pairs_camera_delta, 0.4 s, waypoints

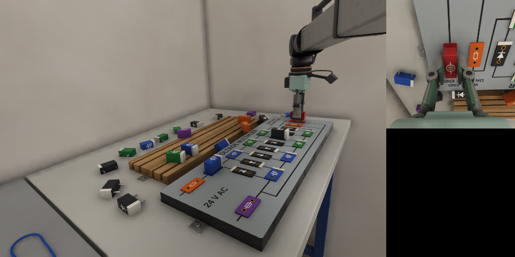R 374 -55 761, 9 95 30, -63 28 -72, 19. Base. Camera 256, -9 -95 -30

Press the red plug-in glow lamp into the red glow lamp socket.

position x=+2 y=+19 z=+6 rotation rx=-0.2 ry=-0.1 rz=+0.0 grip=-19
